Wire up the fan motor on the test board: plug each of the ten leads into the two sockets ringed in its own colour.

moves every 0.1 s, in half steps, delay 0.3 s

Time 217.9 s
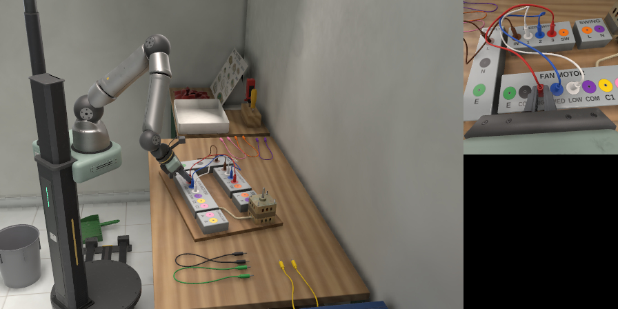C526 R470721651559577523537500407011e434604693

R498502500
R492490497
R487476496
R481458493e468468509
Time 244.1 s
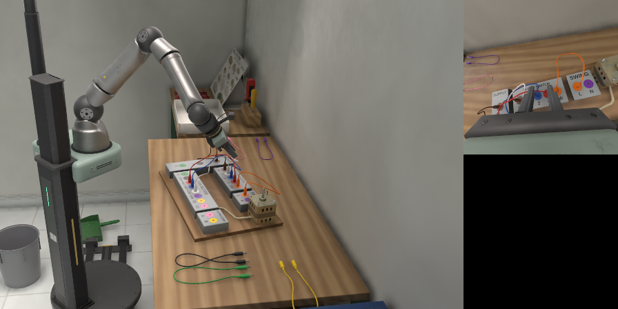C526 R513693658557577528521519404026e427597696

R528506619544538528500e509514544
R530508619542538529500e507516540
R529510617541538531503e510518538
R527516614541538533500e516524537
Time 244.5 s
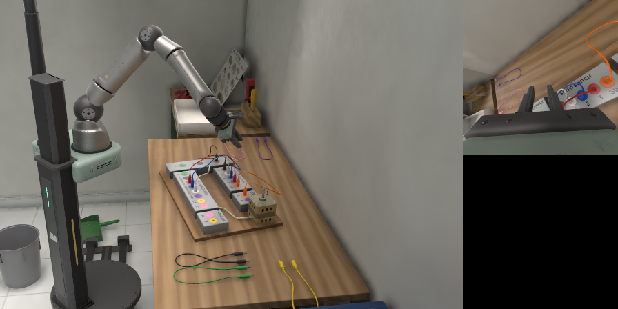C526 R519694684551577538488551415026e427598705

R527524614541536535500
R527532612538536537500
R526538610536536537504
R526542610536536539500
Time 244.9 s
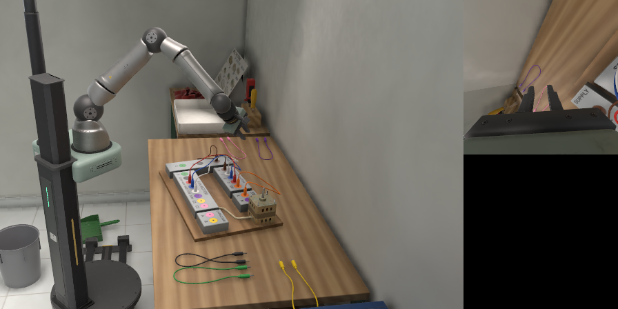C526 R525696710546575548452566443026e430603714

R526542610536536541500
R526544608533536542500
R524544608533536542500e529562533
R524542608533534544503e527568533
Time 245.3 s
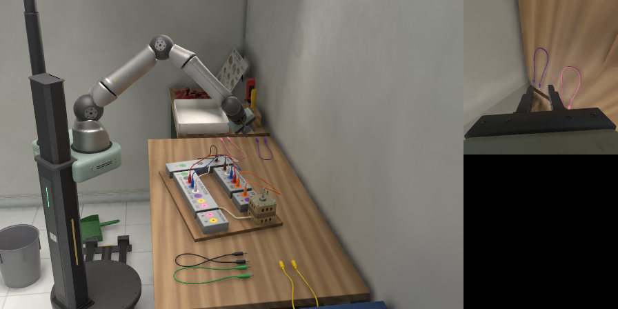C526 R531704735539572558422559479030e436612721

R525540604529532544500
R523536589524528537500
R518530572519522530500
R512520549514516523500
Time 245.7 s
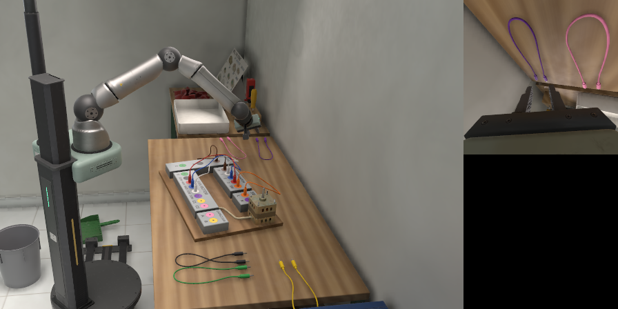C526 R536714759531568566406530514033e442625728

R509512530510510514500
R506504515505504507500
hold
hold
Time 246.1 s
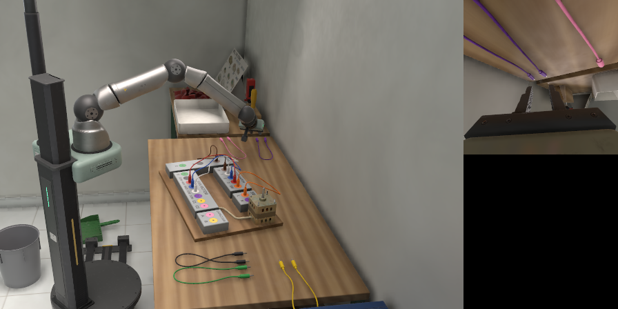C526 R540721776527565571405503532033e446637731

hold
R501508506
R504520515
R506534525
